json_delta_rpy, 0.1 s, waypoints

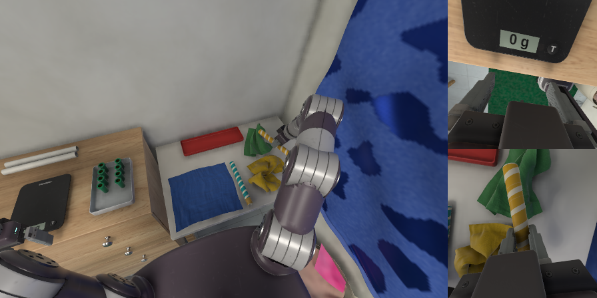R 485 -477 106, 35 12 -93, 33 -94 0, 25. L 316 477 215, 0 0 -100, 0 -100 0, 94. Base. Head -20 52. Camera 13 -26 828, 58 -21 -79, -34 -94 0

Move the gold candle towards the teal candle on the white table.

{"right": {"position": {"x": -11.5, "y": 56.6, "z": 3.9}, "rotation": {"roll": 0.4, "pitch": 0.5, "yaw": 9.9}, "grip": 0.23}, "left": {"position": {"x": -0.3, "y": 0.1, "z": -0.6}, "rotation": {"roll": -0.1, "pitch": -0.1, "yaw": 0.0}}, "base": {"forward": 0.3, "left": -0.4, "turn_left": 0.0}, "head": {"pan": 0.4, "tilt": 0.0}}
